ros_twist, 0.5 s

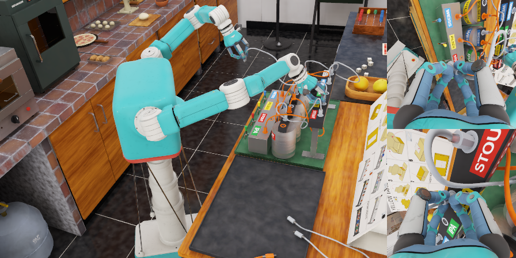R 723 -143 223, 59 -26 -76, -33 78 -53, 7, tips 0 -13 120, 3 0 116, 0 7 117, -17 0 121. L 458 139 330, 42 -22 -88, 91 14 39, 5, tips 0 14 122, 5 0 117, 0 -4 116, -14 0 122. Base. Camera 163 -1453 1138, 1 81 -59, 99 -10 -11

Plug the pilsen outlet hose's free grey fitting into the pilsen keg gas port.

right_twist: {linear: {x: 0.000, y: 0.000, z: 0.001}, angular: {x: 0.00, y: 0.00, z: 0.00}}
right_gripper: {position: 0.028}
right_thumb: {thumb_x: 0.000, thumb_y: -0.028, thumb_z: 0.007}
right_index: {index_x: 0.038, index_y: 0.000, index_z: 0.015}
right_middle: {middle_x: 0.000, middle_y: 0.033, middle_z: 0.014}
right_ring: {ring_x: -0.027, ring_y: 0.000, ring_z: 0.007}
left_twist: {linear: {x: 0.000, y: 0.000, z: 0.000}, angular: {x: 0.00, y: 0.00, z: 0.00}}
left_gripper: {position: 0.000}
left_thumb: {thumb_x: 0.000, thumb_y: 0.000, thumb_z: 0.000}
left_index: {index_x: 0.000, index_y: 0.000, index_z: 0.000}
left_middle: {middle_x: 0.000, middle_y: 0.000, middle_z: 0.000}
left_ring: {ring_x: 0.000, ring_y: 0.000, ring_z: 0.000}
cmd_vel: {linear: {x: 0.000, y: 0.000}, angular: {z: 0.000}}
